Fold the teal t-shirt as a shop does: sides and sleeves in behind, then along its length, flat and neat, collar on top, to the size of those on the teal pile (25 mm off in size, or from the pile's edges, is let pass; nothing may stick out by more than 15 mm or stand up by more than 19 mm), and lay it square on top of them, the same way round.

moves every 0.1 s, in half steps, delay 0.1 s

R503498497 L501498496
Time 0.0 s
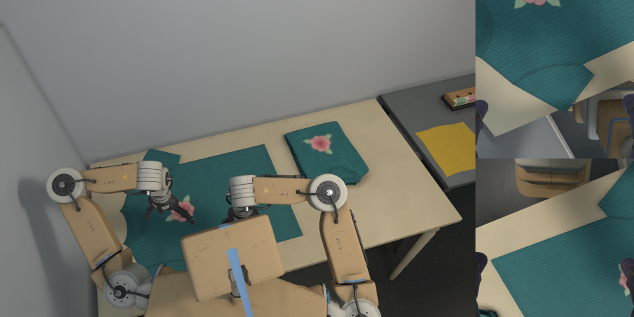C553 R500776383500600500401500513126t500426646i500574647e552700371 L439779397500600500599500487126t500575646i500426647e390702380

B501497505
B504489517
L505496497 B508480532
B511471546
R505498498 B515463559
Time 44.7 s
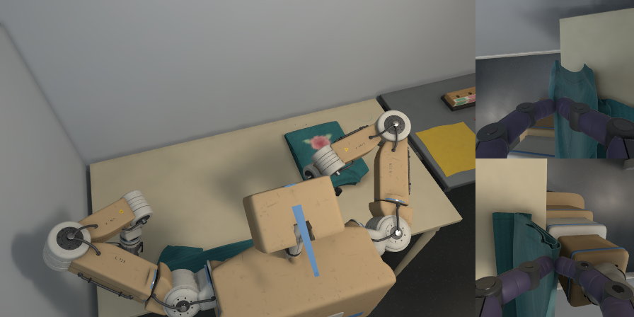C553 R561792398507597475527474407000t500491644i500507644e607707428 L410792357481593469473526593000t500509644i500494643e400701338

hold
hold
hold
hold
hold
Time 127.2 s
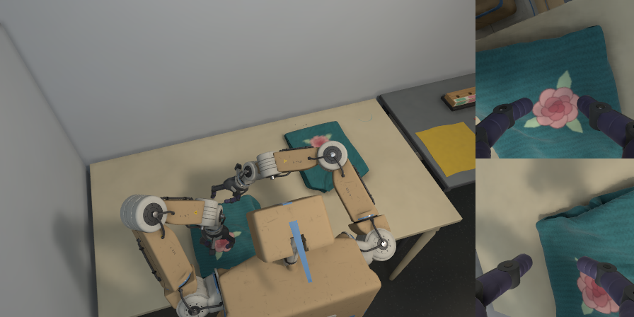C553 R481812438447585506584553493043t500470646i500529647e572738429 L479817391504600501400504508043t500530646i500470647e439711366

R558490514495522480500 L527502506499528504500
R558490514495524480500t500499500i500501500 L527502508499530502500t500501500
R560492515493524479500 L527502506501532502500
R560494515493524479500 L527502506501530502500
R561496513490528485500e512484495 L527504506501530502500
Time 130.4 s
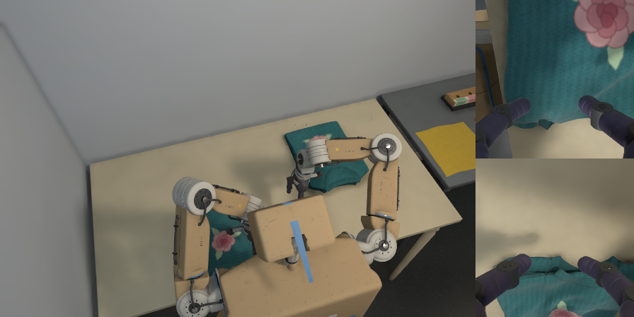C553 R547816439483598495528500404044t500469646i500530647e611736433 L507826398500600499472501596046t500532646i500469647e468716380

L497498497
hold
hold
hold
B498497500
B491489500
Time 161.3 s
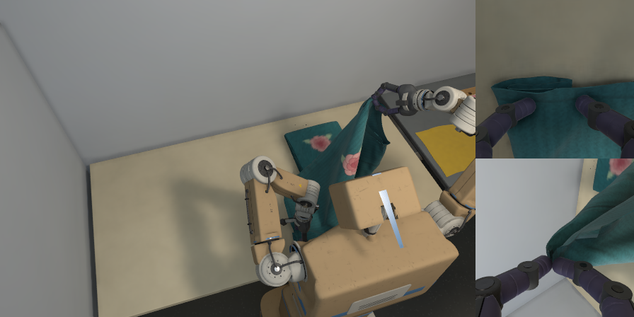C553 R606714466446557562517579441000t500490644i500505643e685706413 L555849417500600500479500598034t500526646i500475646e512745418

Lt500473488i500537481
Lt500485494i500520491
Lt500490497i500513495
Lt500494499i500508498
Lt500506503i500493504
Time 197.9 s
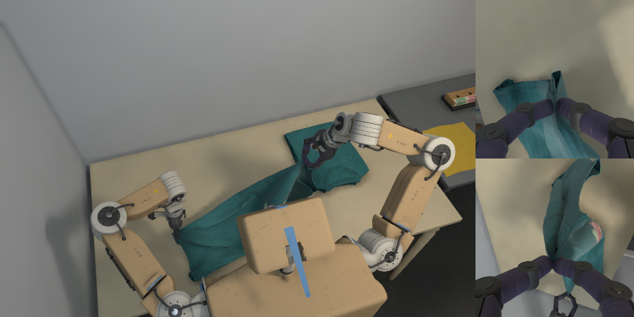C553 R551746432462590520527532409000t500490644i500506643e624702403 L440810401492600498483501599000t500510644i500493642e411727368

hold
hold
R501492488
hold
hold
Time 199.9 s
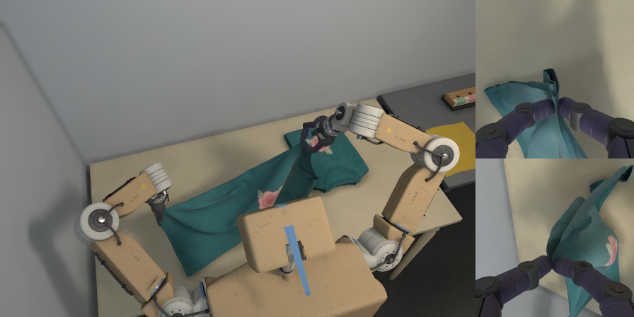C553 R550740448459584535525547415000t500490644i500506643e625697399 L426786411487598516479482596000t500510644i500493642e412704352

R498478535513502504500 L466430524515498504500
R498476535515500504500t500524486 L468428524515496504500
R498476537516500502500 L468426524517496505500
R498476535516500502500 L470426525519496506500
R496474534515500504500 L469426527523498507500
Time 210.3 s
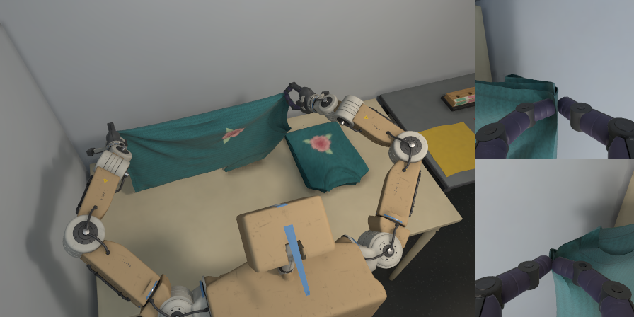C553 R542746504449546572514587454000t500490644i500505643e621716415 L391746459467548581487412546000t500510644i500494642e403711347

R513532456485500496500 L513532456485500496500
R513530456485500496500 L513530456485500496500e497494489
R512528458487500496500 L512528458487500496500
R512528460488500497500 L512528460487500496500
R512530460487500496500 L513528460487500496500
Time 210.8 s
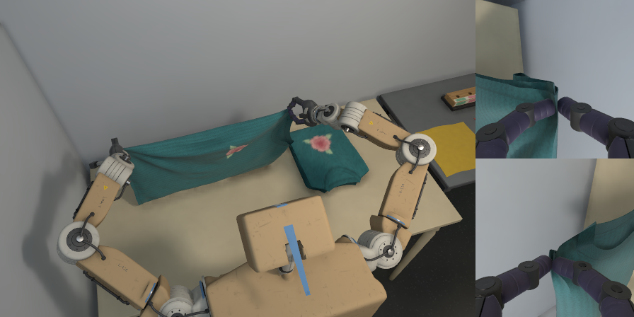C553 R545755492451557566516580443000t500490644i500505643e625717413 L394755448469559574483420557000t500510644i500494642e401711343

R510526463488498497500e505496495 L512526464488500497500
R510524465490498497500 L510524465490500497500
R510522465490500497500 L509524467490500497500
R509520467490500497500 L509520469492500498500
R510520472492500498500 L508520471492500498500
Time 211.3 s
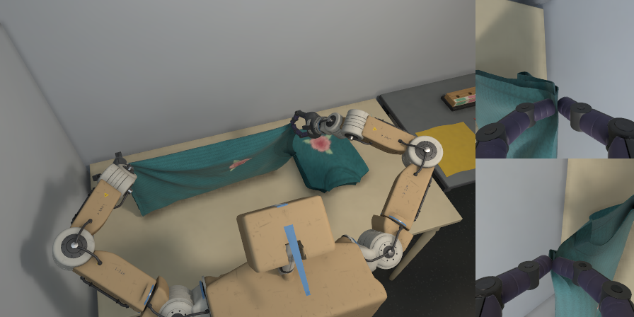C553 R548763483452564560519574435000t500490644i500505643e629717411 L397763439471567568481426565000t500510644i500494642e399712340

R507518475492500498500 L508518473492500498500
R507516477494500498500 L507516477492500498500
R508512479494500498500 L506512479494500498500
R506506487
R502500494 L502498494
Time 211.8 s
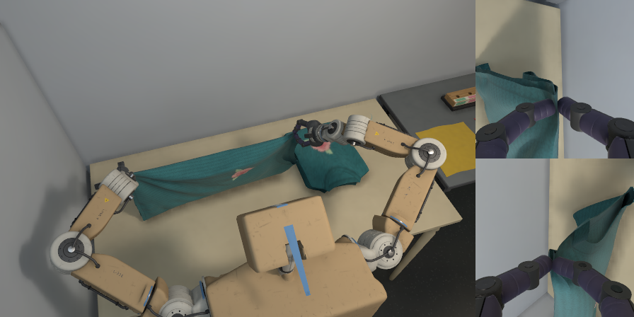C553 R550768477453569556520570431000t500490644i500505643e630718411 L399768433472571564480430569000t500510644i500494642e398713338

hold
hold
hold
hold
R501496498
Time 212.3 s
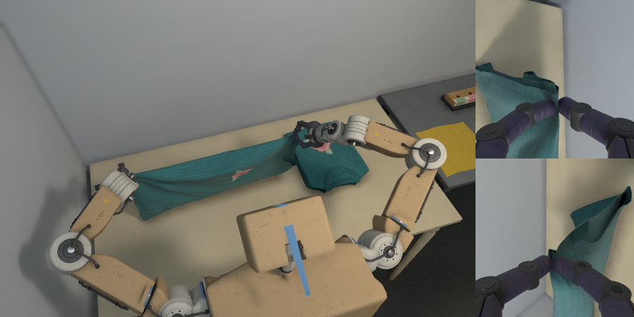C553 R550769477453569556520569431000t500490644i500505643e630718411 L399768433472571564480430569000t500510644i500494642e398713338

hold
R501496498
R501496498
hold
hold
hold
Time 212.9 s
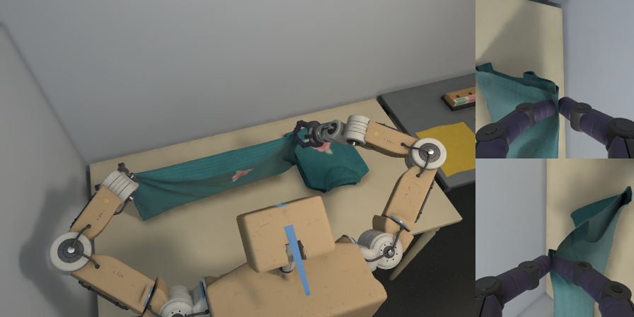C553 R550768477453569556520569431000t500490644i500505643e630718411 L399768433472571564480430569000t500510644i500494642e398713338

hold
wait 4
R506506487496500499500 L503506488496500499500
R509516477492500498500 L505516476492500498500
R509524469490500497500 L505524468490500497500
R510526465490500497500 L507526467490500497500
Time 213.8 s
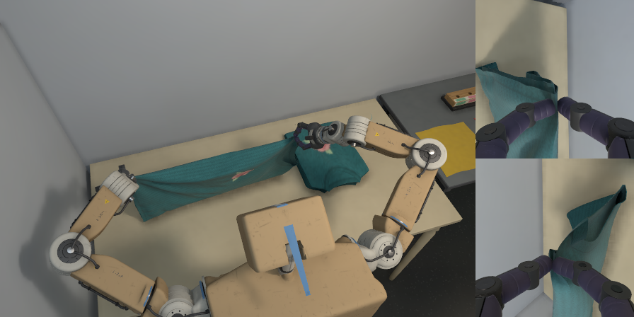C553 R551771474454571553521567428000t500490644i500505643e631718411 L399771430473574561479433571000t500510644i500494642e397713337

R510528463488500497500 L507530462488500497500
R513532462487500496500 L508532459487500496500e497502495
R514538458485500496500 L510536457485500496500e499502498
R513540454485500496500 L511538455485500496500e497506497
R513542454485500496500 L509542453483500495500e494510498
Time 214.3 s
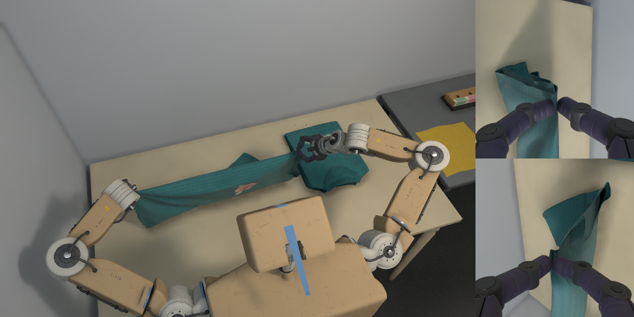C553 R554781464457578544522557421000t500490644i500505643e634721410 L402781420475581553477442579000t500510644i500494642e396715335

R516544452483500495500 L512544449483500495500e494510498
R514544450483498495500i500468478 L514544450483500495500e496510501
R515548446483498495500 L515548448483500495500e496510501
R515548446483500495500 L515548448483500495500
R515550446483500495500 L515548446483500495500
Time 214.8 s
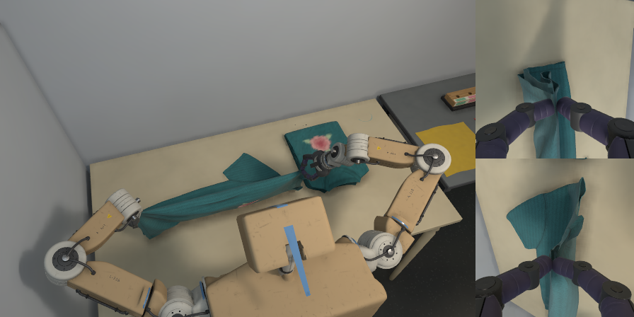C553 R558794451460586532525543414000t500490644i500505643e636725410 L405794406479590539475456586000t500510644i500494642e394718334

R515548448483500495500 L515550448483500495500
R517548449483500495500e499510504 L515550448483500495500
R517550449483500495500 L515550448483500495500i500531480
R514550450483500495500 L515550448483500493500
R514548452485500496500 L514548452485500494500
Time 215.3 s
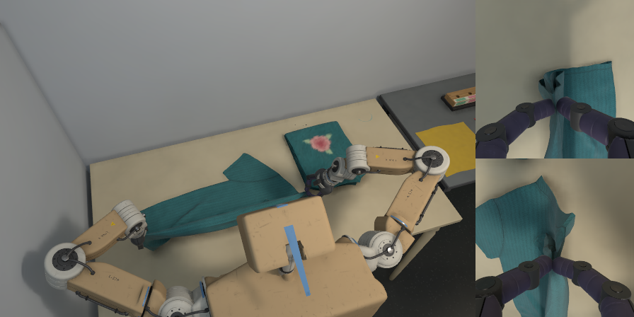C553 R562809437465592518527528408000t500490644i500505643e637729411 L409809392484596524474472592000t500510644i500494642e392723334

R513548454487500496500 L513546454487500496500
R513546456490500497500 L513546456490500497500
R512544458494500498500 L512544458494500498500e492534500
R512540460496500499500 L512540460494500498500e492534500
R511540462496500499500 L510538463494500498500
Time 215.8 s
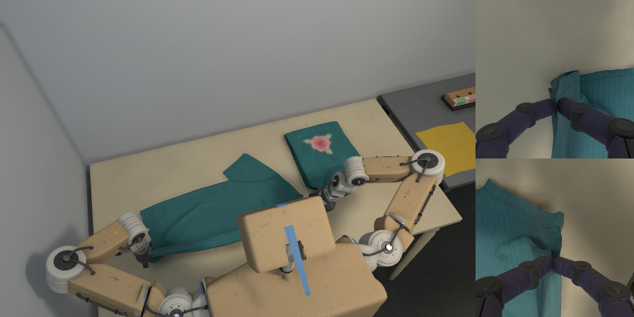C553 R565822425467594509527518406000t500490644i500505643e638736412 L413822380487598515473482594000t500510644i500494643e390731334

R511536468496500499500 L509536467496500499500
R511534470496500499500 L509534469496500499500e494532498
R508528473496500499500 L508528473e496530499
R506522479 L507522477498500499500
R504512487498500499500e502518501 L504514485
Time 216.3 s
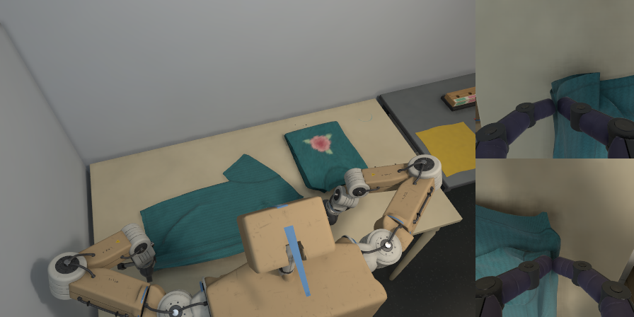C553 R567832417468595506527515405000t500490644i500505643e638741412 L415832372487599512473485595000t500510644i500494643e389737334

hold
hold
hold
R501498498
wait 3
R504502495 L502502494
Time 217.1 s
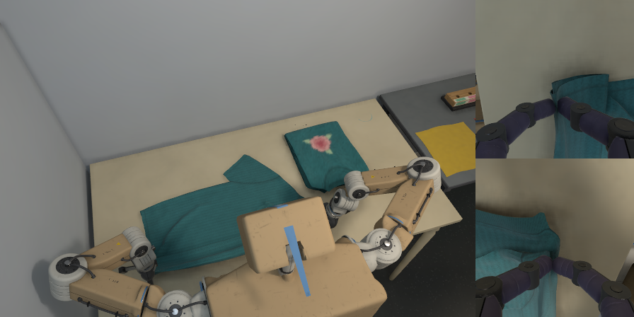C553 R568833416469595505527514405000t500490644i500505643e639743412 L415833371488599511473486595000t500510644i500494643e388738334

R505508489 L503508488498500499500
R504514485498500501500 L504514485
R505518483 L507518483498500499500e497520497
R506520479496500499500 L508520479e496528499
R507522475 L507520475498500499500
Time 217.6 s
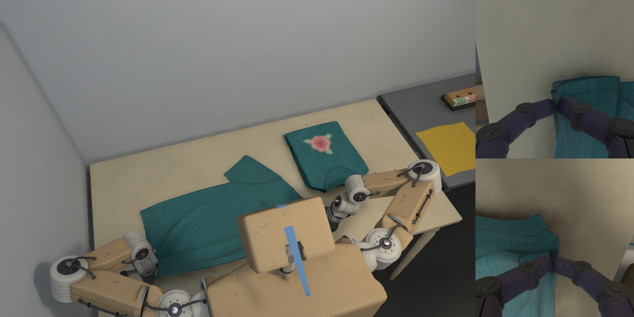C553 R569838412469595503527512405000t500490644i500505643e639746411 L416838367488599509472488595000t500510644i500494643e388742333

R508522473 L506522473
R510522472502500501500 L508522471502500501500
R508520471506500502500 L510520472506500502500e497532480
R509520469510500503500e518534480 L508520471510500503500e494532471
R508516473512500503500 L508516473512500503500e494526469
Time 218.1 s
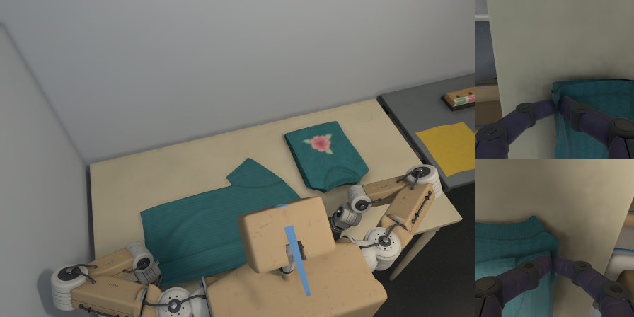C553 R571844405468595506527515405000t500490644i500505643e642752409 L418845360487598512473485595000t500510644i500494643e387749329

R507512475513500504500 L507512475512500503500
R506508481511500505500 L506508479512500503500
R504504485507500504500 L504504485510500503500
R505500491506500502500
L501498496
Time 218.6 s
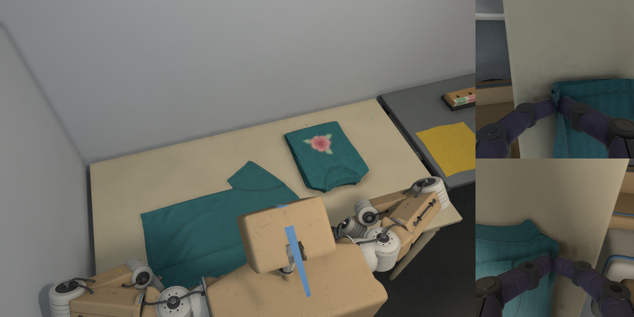C553 R572847401466593514527524407000t500490644i500505643e647757403 L419847356485597520473476593000t500510644i500494643e386752323

hold
hold
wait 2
R501500498498500499500t500524486i500469479 Lt500478488i500528483
Rt500515492i500481489 Lt500481490i500524486
R502498501498500499500t500501499i500500499 L501498498498500499500t500487494i500517492
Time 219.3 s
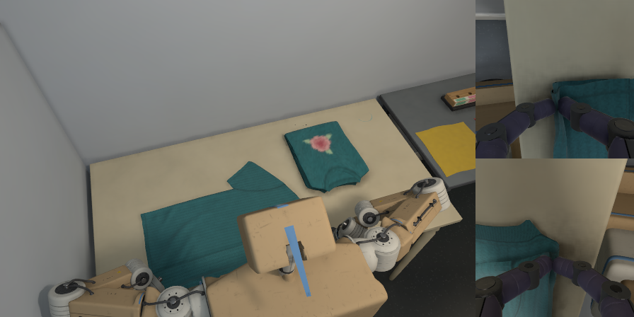C553 R572847401466593513527524407000t500490644i500505643e646757404 L419847356485597520473476593000t500510644i500494643e386752322

R504496501496500499500t500492502i500513503 L499498498496500499500t500500499i500501500
R508496500496500499500t500487502i500518503 L498496499494500498500t500510502i500487504
R508494500494500498500t500490502i500515503 L498492499494500498500t500510502i500486504
R510490503494500498500t500492500i500510501 L498488499494500498500t500513502i500482503
R507486504492500498500 L496486499492500498500t500506501i500492501
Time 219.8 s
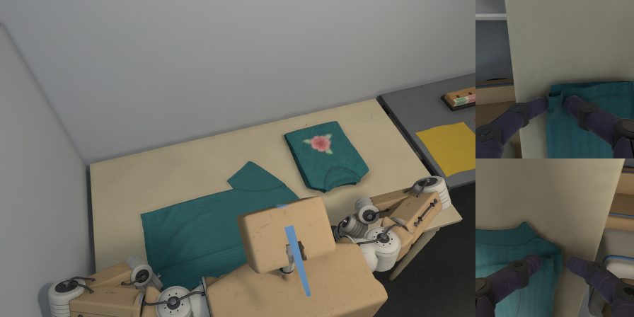C553 R574846402467594509527519406027t500478646i500521647e647755403 L419846356486598516473481594023t500521646i500481647e386751323

R502478507490500497500t500498500 L497480503490500497500t500504500i500495500
R499474510488500497500t500499500 L497474510488500497500
R498468514487500496500i500501500 L496468515487500496500
R495462517487500494500t500499500 L494462519487500496500t500501500i500499500
R494460521491500493500 L493460523490500497500
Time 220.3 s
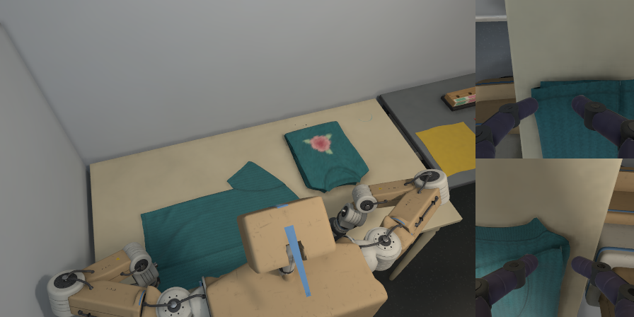C553 R574839405470595499528508404032t500475646i500524647e644748407 L418839359490599506472492596032t500525646i500476647e387746328

R492460527495500495500t500499500i500501500 L493458525494500498500i500499500
R489458530498500493500 L493456531
R486456535502500492500t500499500 L493456538501500498500t500501500e506466516
R485456539502500492500 L492458541e507462519
R483456543502500494500i500501500 L493458546501500498500i500499500e512458524
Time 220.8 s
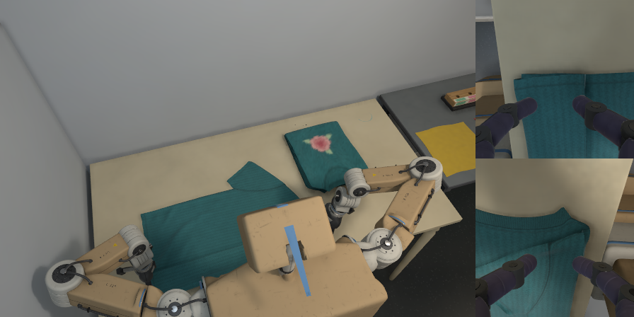C553 R570828414476597498528505404034t500474646i500525647e637740413 L415828369492600503472494596034t500526646i500475647e388738332

R481460544502500494500 L494460548
R480464546502500492500 L496460551501500498500
R480468546502500492500e459468521 L496468551e516468532
R479470546502500494500t500499500e460470518 L494472550501500498500t500501500i500499500e516470532
R482476543501500496500 L495474546e515480529
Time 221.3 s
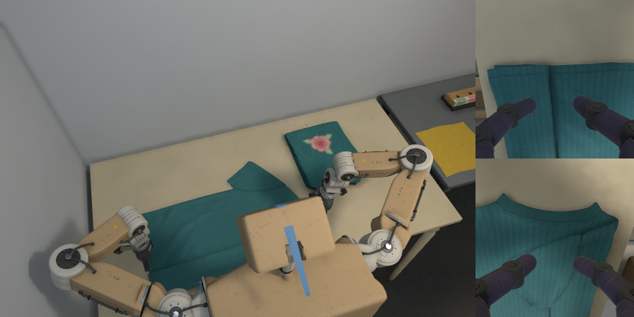C553 R565819427481598500528505404035t500474646i500526647e628732417 L414819383493600503472495596036t500526646i500474647e392729339

R483480539503500497500 L498478543502500499500e516486530
R486484534503500497500 L498484537
R488488526503500497500 L498488529
R494492513 L498492514
R499496502
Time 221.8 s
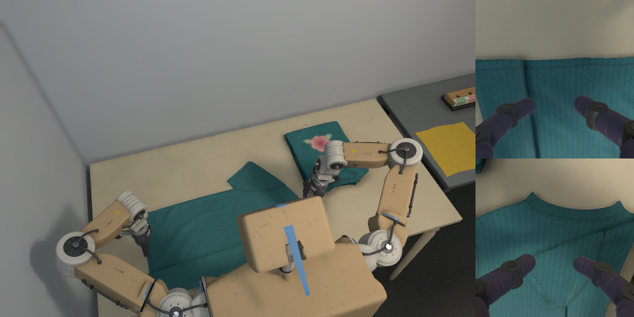C553 R561815435484599501528505404036t500473646i500526647e622729420 L413815392494600504472495596037t500527646i500474647e394727344

hold
hold
L502498499
hold
B503502500
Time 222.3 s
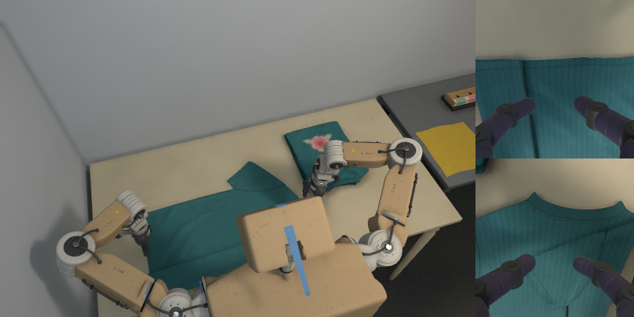C553 R561815435484599501528506404036t500473646i500526647e622729420 L413815392494600504472494596037t500527646i500474647e394727344

B510506499
B520511499
B527514499
B531516499
B529516498
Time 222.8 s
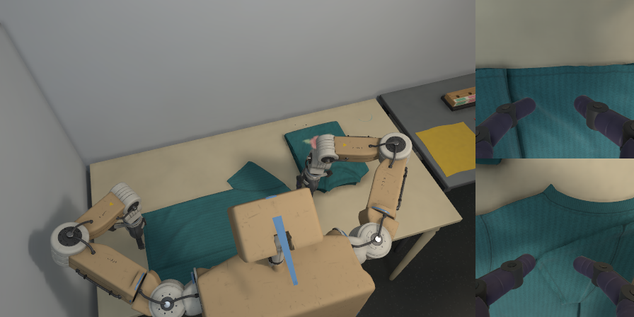C553 R553816445484599501528505404036t500473646i500526647e613729429 L404815402494600504472495596037t500527646i500474647e386727354

B522512499
B513507500
L506494493500500500500
R505498497 L505496497 B498499500
L499500502500500500500 B493496500
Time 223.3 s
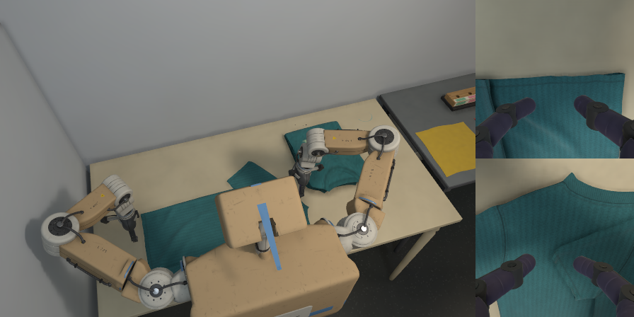C553 R549815448484599502527506404036t500473646i500526647e609729433 L400815405494600504473494596037t500527646i500474647e381727358

B491495500
hold
L502496499
hold
hold
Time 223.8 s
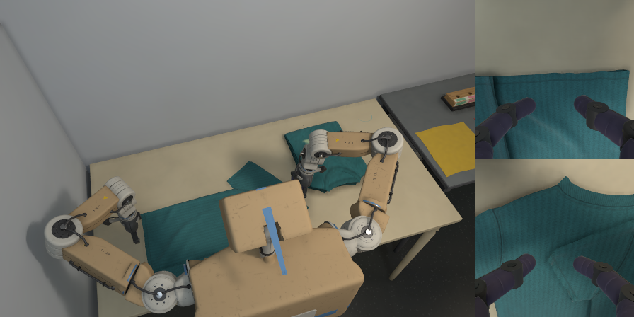C553 R551815447484599501527506404036t500473646i500526647e611729431 L402815404494600504473494596037t500527646i500474647e383727357

hold
hold
hold
hold
hold
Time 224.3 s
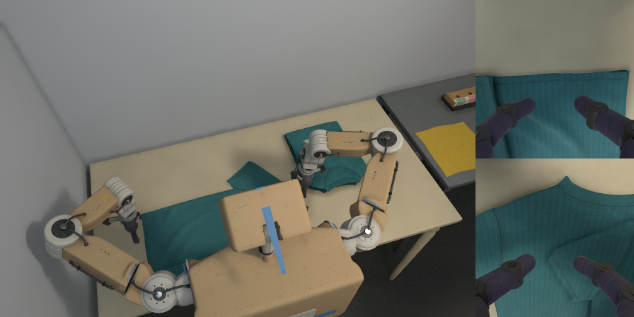C553 R551815447484599501527506404036t500473646i500526647e611729431 L402815404494600504473494596037t500527646i500474647e383727356

hold
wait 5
B499499500
B497498500
B495498500
B495498500
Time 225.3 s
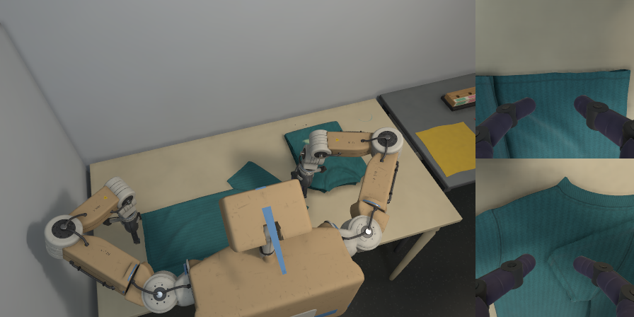C553 R552815446484599501528506404036t500473646i500526647e612729430 L403815403494600504473494596037t500527646i500474647e384727355

B501500500
R500506500e499524504 L500506500e498522506
R497522503e502554507 L499524504e493554504
R501536498e504574507 L501536498e491576502
R504546493e502584509 L502544492e493580502
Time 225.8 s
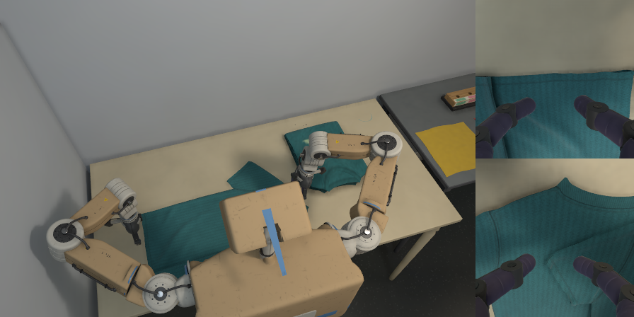C553 R551820446484599501527505404036t500473646i500526647e612739431 L402821404494600504473494596037t500527646i500474647e382737356

R501554496e500586508 L501552496e496568507
R500546500e498572508 L502546501e500550508
R501540498e496564505 L502540501e500542506
R501536496e496558505 L502534499e501538504
R501536498e496556505 L501536496e501540504
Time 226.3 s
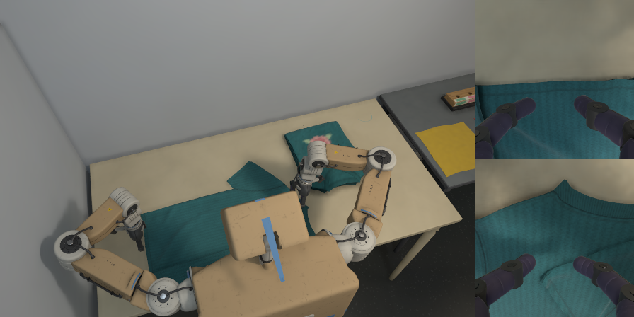C553 R551833446484599501527506404036t500473646i500526647e613758433 L403833403494600504473494596037t500527646i500474647e382751356

R502532499e496546505 L501532496e499540502
R501518498e497530503 L501518498e499530502
Le503510505
hold
hold
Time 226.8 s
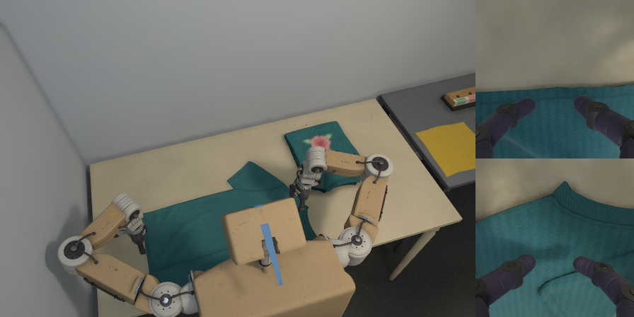C553 R551837446484599501527506404036t500473646i500526647e613765433 L402838403494600504473494596037t500527646i500474647e381757356

hold
hold
R495494509499502502500e495490503 L501494504
R486490521499506504500i500501500e488480505 L499492510499500502500e512488518
R479486529498508506500e482478505 L498490516497500503500e512484522
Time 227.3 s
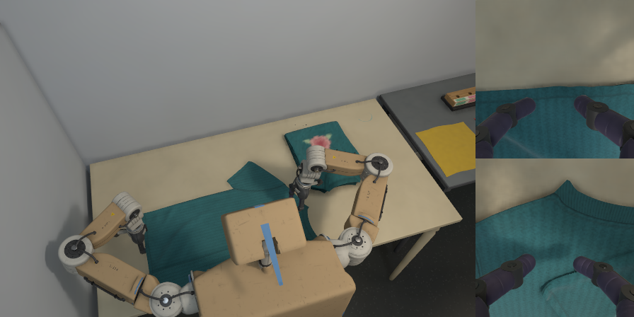C553 R550837448483599501525505403036t500473646i500526647e612763433 L402837405494600504473494596037t500527646i500474647e382755357

R476486535498510506500e479478507 L497490520e516482525
R472484540498512508500e473474507 L495488524497500503500e521476529
R469484545497512510500t500499500e469472508 L495488526497500503500t500501500i500499500e526474532
R465486550497514510500e464482509 L496488528497500503500e528476535
R460486553497516510500 L496490530497500503500e530478535
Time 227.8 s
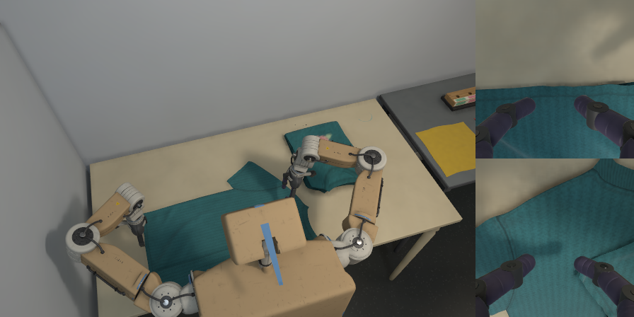C553 R541834460476597500514503401038t500472646i500527647e604756435 L401835412491600500473497596038t500528646i500473647e388749365

R458490553497516510500 L495490532496498505500e535478539
R455492556497516512500i500501500 L495490534496498505500e538480542
R455494556497516512500 L497494534496500505500e538490542
R453494555499518512500 L497496534496500505500
R453498555501518511500 L495498534
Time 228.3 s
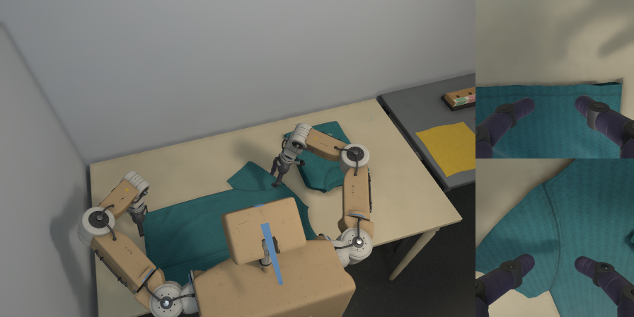C553 R528832476467594500499500400039t500472646i500527647e591758438 L399834421487599496472500596039t500528646i500473647e397745375

R454502554503516511500 L495498532
R455506550504514509500 L495500532
R455510548504514509500 L498502531
R457512544504514509500 L498504529
R460516539502514509500 L499506527
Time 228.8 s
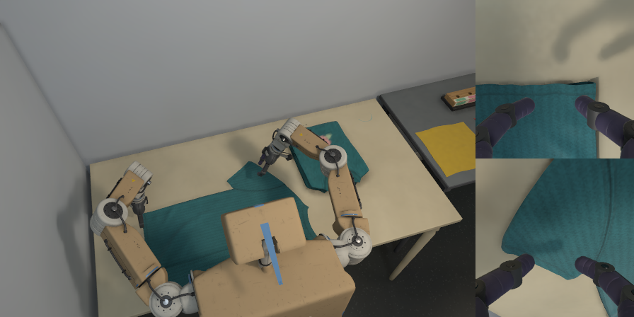C553 R516834490459591506486500401039t500472646i500528647e574762439 L397835431487599496472500596039t500528646i500473647e403747382

R466516534502512507500 L500506523
R470514531502510507500 L501504519
R475512524503510505500 L500504515
R479508517503508505500 L501502513
R490504507503504503500 L502500507
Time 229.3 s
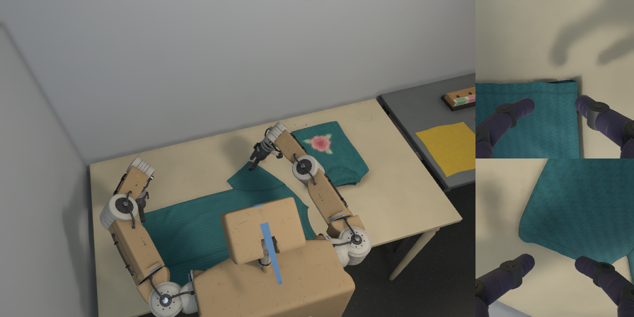C553 R507838499455589510477499403039t500472646i500528647e556770435 L397837436487599496472500596039t500528646i500473647e408750387

hold
R504498493
hold
hold
hold
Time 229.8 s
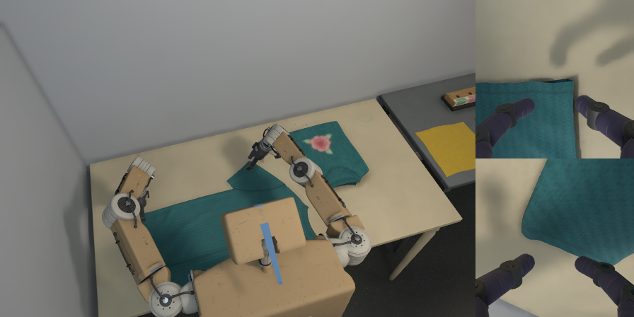C553 R506839500455588511476500403039t500472646i500528647e555770435 L397837437487599496472500596039t500528646i500473647e409751387

hold
R502502492 L504504495
R502510494 L504512495
R502516494501500502500 L504518495
R499518496 L506522493
R499522496501500502500 L506526493
R499524496501500502500 L506528493
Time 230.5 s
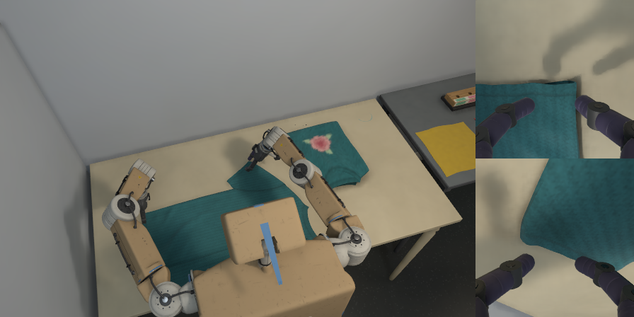C553 R506843500454588511477500403039t500472646i500528647e555774434 L398842436487599496472500596039t500528646i500473647e408754387

R501522496 L508526494
R500520494501500504500 L508524494
R500516494 L504520495
R502512494 L504514495
R504504493
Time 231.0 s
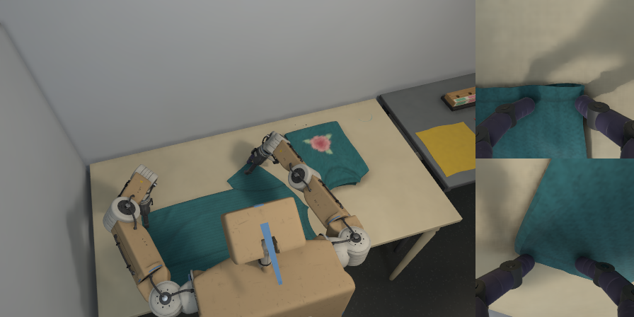C553 R505849501452587511477500403038t500472646i500528646e555779434 L399849436487599496472500596039t500528646i500473647e407758388

R504504493t500499500 L503504497
hold
Lt500499500i500500501
Rt500508498i500488497 Lt500493498i500508498
Rt500517495i500476492 Lt500487496i500517495
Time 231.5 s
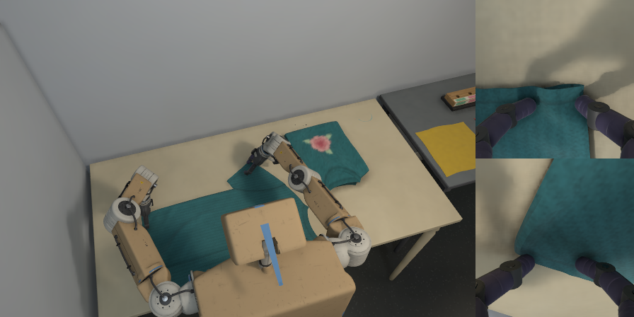C553 R505849501451587512477500403038t500473646i500528646e555780434 L399849435487599496472500596037t500528646i500474646e407758388

Rt500523491i500467486 Lt500484495i500522493
Rt500516495i500477492 Lt500490497i500514496
Rt500505500i500493500 Lt500497501i500502501
Rt500501502i500500502 Lt500501502i500496503
Rt500500502i500502503 Lt500502502i500495503
